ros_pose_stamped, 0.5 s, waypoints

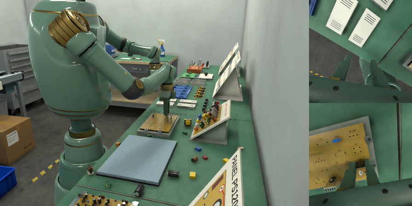R 420 61 846, 0 0 -100, 33 94 0, 21. L 372 289 907, 1 0 -100, 0 -100 0, 44. Base. Camera 297 -1138 1306, 5 95 -32, 100 -5 0
right_pose: {position: {x: 0.4198, y: 0.0607, z: 0.8465}, orientation: {x: 0.169, y: 0.986, z: -0.001, w: 0.002}}
right_gripper: {position: 0.0210}
left_pose: {position: {x: 0.3717, y: 0.2895, z: 0.9067}, orientation: {x: -1.000, y: 0.001, z: -0.005, w: 0.002}}
left_gripper: {position: 0.0438}
base: {forward: 0.0000, left: 0.0000, turn_left: 0.000}

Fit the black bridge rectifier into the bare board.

right_pose: {position: {x: 0.4205, y: 0.0607, z: 0.8419}, orientation: {x: 0.172, y: 0.985, z: 0.000, w: -0.001}}
right_gripper: {position: 0.0136}
left_pose: {position: {x: 0.3717, y: 0.2893, z: 0.9067}, orientation: {x: -1.000, y: 0.000, z: 0.000, w: 0.000}}
base: {forward: -0.0001, left: 0.0000, turn_left: 0.001}
